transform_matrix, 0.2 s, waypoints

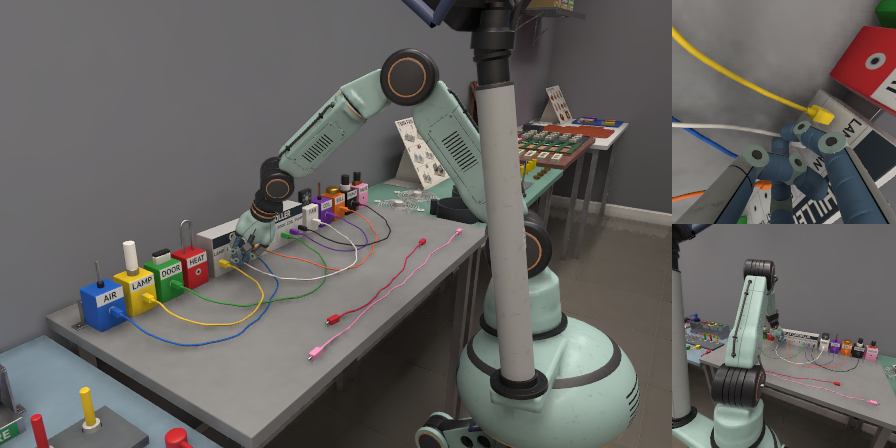R 555 154 859, 47 1 -88, 88 0 47, 13, tips 0 28 102, 8 0 146, -8 0 146. Base. Camera -253 933 1354, 53 -77 -34, -82 -57 1
matrix: -0.002 0.883 0.469 0.555 1.000 -0.001 0.005 0.154 0.005 0.469 -0.883 0.859; gripper: 0.013; thumb: 0.000 0.028 0.102; index: 0.008 0.000 0.146; middle: -0.008 0.000 0.146
base: 0.000 0.000 0.000

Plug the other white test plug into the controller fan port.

matrix: -0.001 0.882 0.471 0.557 1.000 -0.002 0.005 0.154 0.006 0.471 -0.882 0.860; thumb: 0.000 0.028 0.100; index: -0.007 0.002 0.139; middle: 0.007 0.002 0.139
